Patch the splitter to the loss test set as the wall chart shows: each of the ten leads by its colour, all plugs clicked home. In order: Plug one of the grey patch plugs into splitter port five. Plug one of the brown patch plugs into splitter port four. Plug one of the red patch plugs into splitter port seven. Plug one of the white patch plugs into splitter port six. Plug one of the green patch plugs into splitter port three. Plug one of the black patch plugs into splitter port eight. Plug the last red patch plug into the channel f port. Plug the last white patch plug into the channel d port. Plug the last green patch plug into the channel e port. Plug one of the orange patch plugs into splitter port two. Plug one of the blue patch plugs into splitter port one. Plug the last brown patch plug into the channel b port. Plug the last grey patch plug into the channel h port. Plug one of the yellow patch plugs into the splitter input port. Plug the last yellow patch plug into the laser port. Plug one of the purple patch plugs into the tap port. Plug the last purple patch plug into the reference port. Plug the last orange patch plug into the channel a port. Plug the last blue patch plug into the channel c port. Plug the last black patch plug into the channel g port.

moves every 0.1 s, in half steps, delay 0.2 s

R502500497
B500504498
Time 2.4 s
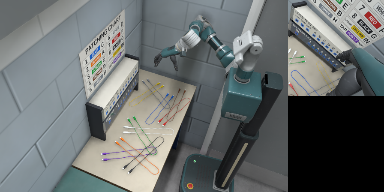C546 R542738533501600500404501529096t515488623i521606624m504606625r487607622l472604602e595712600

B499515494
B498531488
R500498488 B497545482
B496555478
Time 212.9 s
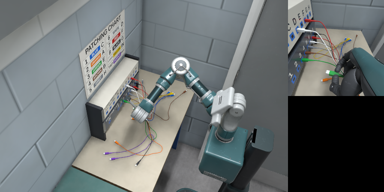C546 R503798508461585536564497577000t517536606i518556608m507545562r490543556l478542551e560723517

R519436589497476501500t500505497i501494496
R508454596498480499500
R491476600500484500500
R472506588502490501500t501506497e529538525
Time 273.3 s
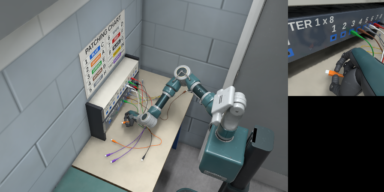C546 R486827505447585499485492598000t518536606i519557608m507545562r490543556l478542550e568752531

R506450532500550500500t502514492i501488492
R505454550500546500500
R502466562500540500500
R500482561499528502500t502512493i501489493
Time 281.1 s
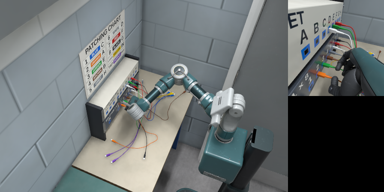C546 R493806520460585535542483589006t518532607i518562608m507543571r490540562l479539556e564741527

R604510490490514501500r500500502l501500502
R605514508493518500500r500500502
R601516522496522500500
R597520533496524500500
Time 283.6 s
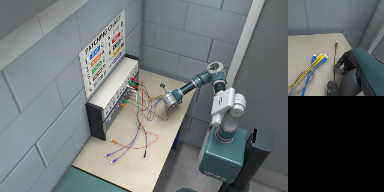C546 R561831557479588543585494552043t518509624i515590626m507544575r490541566l479539560e618755544

Rt498490498
hold
Rt499502500
Rt500509501i500496501
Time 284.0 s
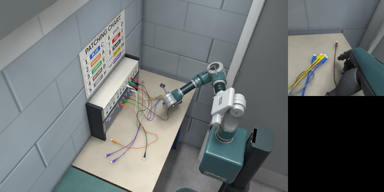C546 R561831557479588543585494552071t516489623i515605624m507544575r490541566l479539560e618755544

hold
R503500499t500507500i500494501
R503500502497498501500t500506500i500493500
R502500504t500506500i500493500e514510499
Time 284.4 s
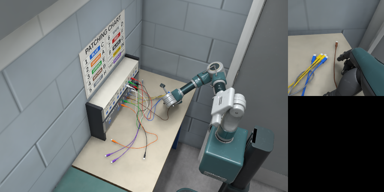C546 R561831558479588543585494553060t516498624i515600625m507544575r490541566l479539560e618755544

R501498505498498499500t500507500i500494500
R503498507497496498500t500507500i500493500
R503498507t500506500i500493500
R505498508497496498500t500506500i500494500
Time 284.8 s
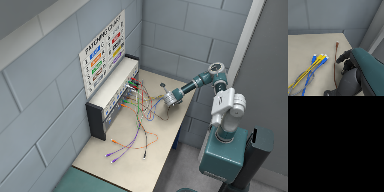C546 R562831559479589540584495554047t516506624i515591625m507544575r490541566l479539560e621756544

R504498509497496498500t500505500i500494500
R503498511496494500500t500505500i500494500
R504498512494494499500i500494500
R507498511495494497500t499503500i499494500
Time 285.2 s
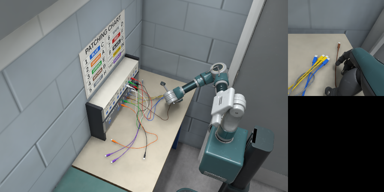C546 R562831561479591537582496557038t516511624i515584625m507544575r490541566l479539560e623756543

R505500510495494497500t499503500i499495500
R504500512495494497500t500503500i500495500
R506500513495494497500t500504500i500495500
R506498513495494497500t500504500i500495500
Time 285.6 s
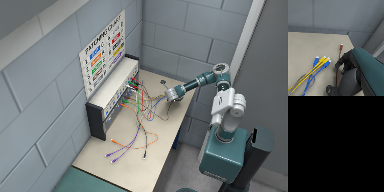C546 R563831564479593531579497561030t515516624i515576625m507544575r490541566l479539560e627756543

R506498513495494497500t500504500i500496500
R505498515495494497500t500504500i500496500
R505500515495494497500t500504500i500496500
R504500512495494497500t500504500i500496500
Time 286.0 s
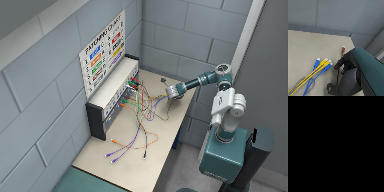C546 R564832567480594526576498565022t515520624i515571625m507543575r490541566l479539560e630757542

R505498510495494497500t500504500i500496500
R504498512495494497500t500504500i500496500
R504498512495494497500t500504500i500496500
R504500512497494498500t500504500i500495500
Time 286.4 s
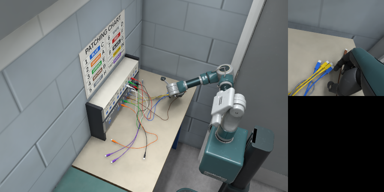C546 R565832570481596522574499568016t515524624i515567625m507543575r490541566l479539560e632757542

R505500510497494498500t500504500i500495500
R505498510497496498500t500504500i501495500
R505498508497496498500t500504500i501495500
R503498507497496498500t500504500i501495500
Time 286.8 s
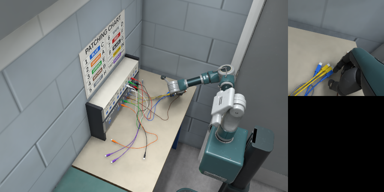C546 R566832573483597518570500571008t515530624i516561625m507544575r490541566l479539560e634757541

R503498507497496498500t500504500
R502498504t500504500i500498500
R502500504498498499500t500504500
Rt500501500i500498500
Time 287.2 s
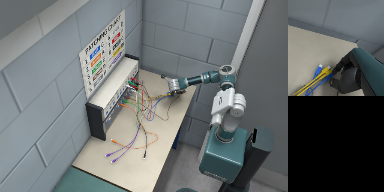C546 R567832575484598515569501573000t515534624i516556625m507544575r490541566l479539560e635758541

R502498501499498497500t500503499i501495499m500500498r500500498l500500498
Rt500502500i499500500m499500500r500499500l500499500
Rt500503499i500498499m500500499r500500499l500500499
Rt499501501i499503501m500500501r500500501l500500501
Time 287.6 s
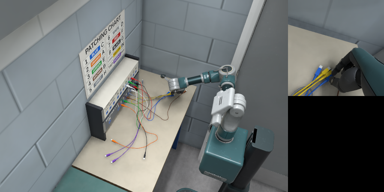C546 R567832575485598514568500574000t515537624i517553625m507544574r490540565l479539559e635758541

hold
hold
R500506496505500499500
R500516493512500491500
R500516493513500489500
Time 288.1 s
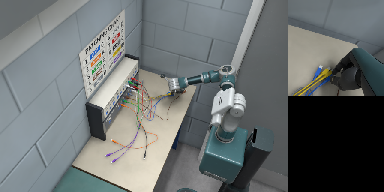C546 R567832575485598514568500574000t515538625i516556626m506544574r490540566l479539560e634758541

R499506495
hold
hold
hold
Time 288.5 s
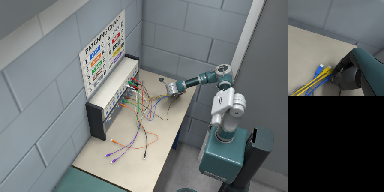C546 R567835575490597521567491573000t515538625i516556626m506544574r490540566l479539560e630757542

hold
R501500498
hold
R501502498
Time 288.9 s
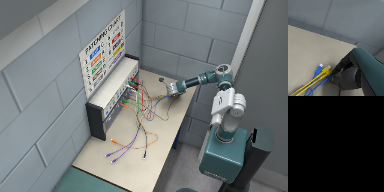C546 R567835575490597521567491573000t515538625i516556626m506544574r490540566l479539560e630757542

hold
Ri500500499
hold
hold
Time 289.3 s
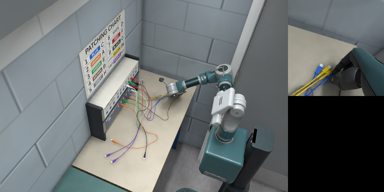C546 R567835575490597521567491573000t515538625i516555626m506544574r490540566l479539560e630757542

hold
Rt501500499
R504500493498504499500
R514500485498510499500
R522500478500518500500
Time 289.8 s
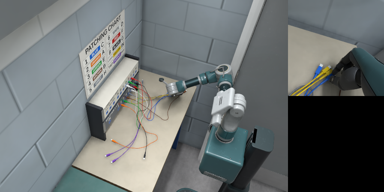C546 R567835575490597521568491573000t515538624i516556625m506544574r490540566l479539560e630757542

R524500472500524500500t500502499i500498499m500500499l500500499
R520500470498528499500t500503499i500497499m500500497r500500497l500500498
R514500469498528499500l501500497
R508502467500528500500t500502500i500499500m500500497r500500497
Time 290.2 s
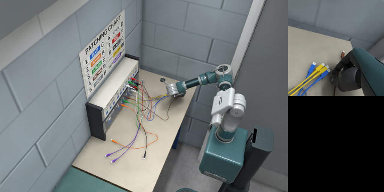C546 R571835570493597521577492563000t516540623i516554624m506544574r490540566l479539559e629757542

R502502466500528500500m500500497r500501498l500501498
R499502467500528500500m500500497r500501498
R499502467498528499500l500501498
R497502466498528499500t500498501i500502501m500500502r500500502l500500502
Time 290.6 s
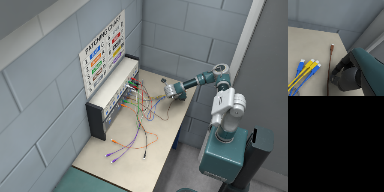C546 R573836564498597522589492546000t516541624i516554625m506544570r490541562l479540556e624757543

R497502466500528500500m500501504l500500502
R498502468500528500500
R499502471500526500500t499498500m500500503r500500502l500500502
R499502478500518500500
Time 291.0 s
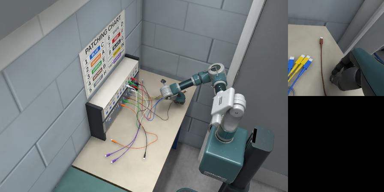C546 R572836557503597522596491526000t516540624i516556626m506544572r490541564l478540557e618757544

R501502487498508499500t498496501
Rt497496501r500499501l500499501
Rt497496501
Rt497496501
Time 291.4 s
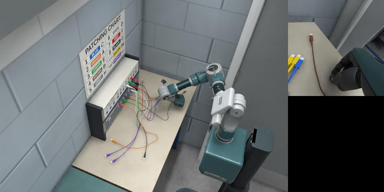C546 R572836554506597522598491515000t517540624i516556626m506544574r490541565l478540559e616758544

R501490498500498500500t496489501i499505500l501500500
R500474500497494501500t496484501i499508500
R497470505496484500500t499489500
R495480509493472500500t501498500
R493490512491462499500t502502500
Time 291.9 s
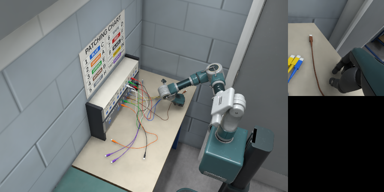C546 R572833554505598520598491519010t513528625i516561626m506544574r490540566l479539560e619757544

R492494514491458499500t502503500
R492496516492458498500
R491498515490458497500
R492498514491456495500
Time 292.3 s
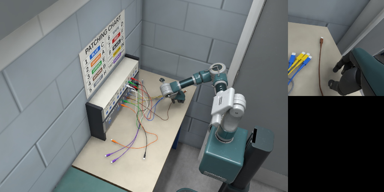C546 R570831557501599514589493545010t515529625i516563626m506544574r490540566l479539560e623757543

R492496514491456495500
R492496514491458495500
R491496515491458495500
R491496515492456493500
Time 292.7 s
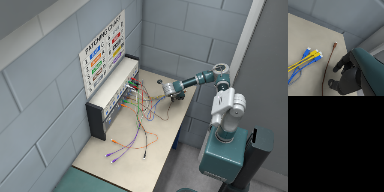C546 R568831560501600507570494571010t515529625i516563626m506544574r490540566l479539560e628757543

R491496515494456491500
R492498514494458491500
R492498514495458492500
R491496515496456491500
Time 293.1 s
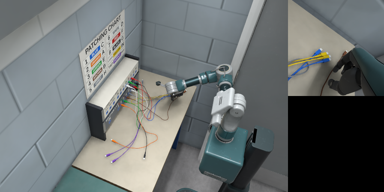C546 R566831564505600501544496590010t515529625i516563626m506544574r490540566l479539560e632758542

R491496515496456491500
R491496515496458491500
R489496514497458489500
R490498513499458490500
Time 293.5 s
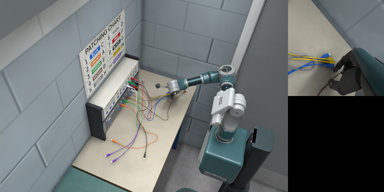C546 R564831567511599500517498599010t515529625i516563626m506544574r490540566l479539560e635758541

R493500512499462490500
R495506509500470493500
R497514505500480496500
R499516502501488498500
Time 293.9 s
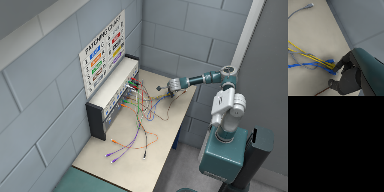C546 R562831571519598503484500599010t515529625i516563626m506544574r490540566l479539560e638759540

hold
hold
hold
R498506499
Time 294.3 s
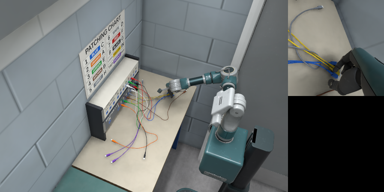C546 R562833572520598505477500597010t515529625i516563626m506544574r490540566l479539560e638759540

R499514502500502500500
hold
hold
R501498498
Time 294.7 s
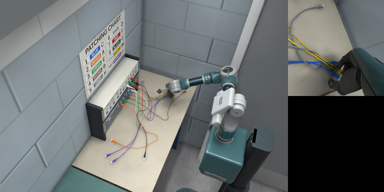C546 R562835572520598504477500597010t515529625i516563626m506544574r490540566l479539560e637759541

hold
hold
hold
hold
R499500497
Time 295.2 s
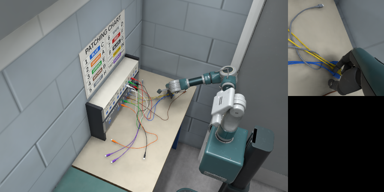C546 R562835572520598504477500597010t515529625i516563626m506544574r490540566l479539560e636759541

hold
R501502498
hold
hold
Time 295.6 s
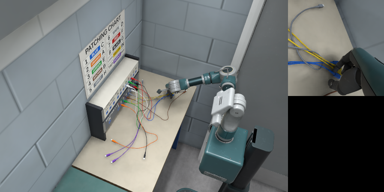C546 R561836572520598505477500597010t515529625i516563626m506544574r490540566l479539560e636759541

hold
Ri499501500
hold
Ri499502500
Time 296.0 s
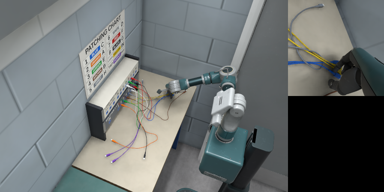C546 R562836572520598505477500597010t515529625i515563626m506544574r490540566l479539560e636759541

R502500497
hold
hold
R499500497
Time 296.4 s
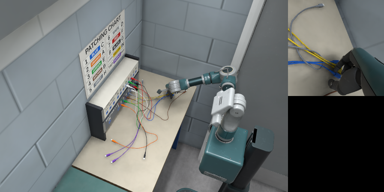C546 R562836572520598505477500597010t515529625i515564625m506544574r490540566l479539560e636759541

hold
hold
hold
hold
hold
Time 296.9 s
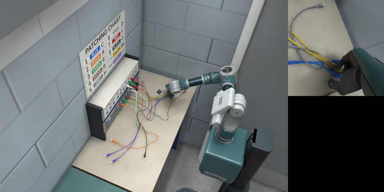C546 R562836572520598505477500597010t515529625i515565625m506544574r490540566l479539560e636759541

R501500498
hold
R501502498
hold
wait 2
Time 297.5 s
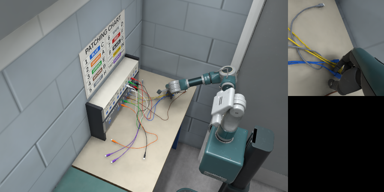C546 R562836572520598505477500597010t515529625i515564625m506544574r490540566l479539560e636759541

R503498495
R502498492
R503500490i500500499
R503500490i500499500
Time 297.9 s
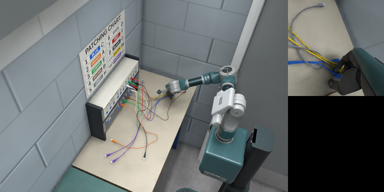C546 R562836572520598504477500597010t515530625i515565625m506544574r490540566l479539560e636759541

R503500490
R502500492
hold
Rt499498500
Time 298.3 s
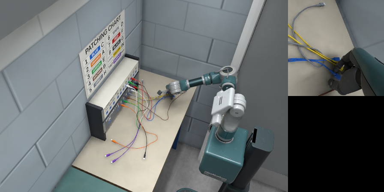C546 R562836571520598504477500597009t515530624i515564625m506544574r490540566l479539560e637759541

hold
hold
Rt500505500i501494500
hold
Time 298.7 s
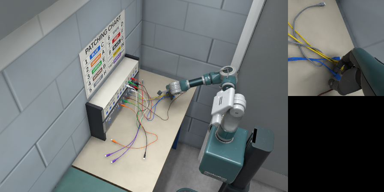C546 R562837570520598504477500597010t515530624i515564626m506544574r490540566l479539560e637759541

Ri501494500
Rt501505500i501493500
Rt500504500i501493500
Rt500504500i501492499
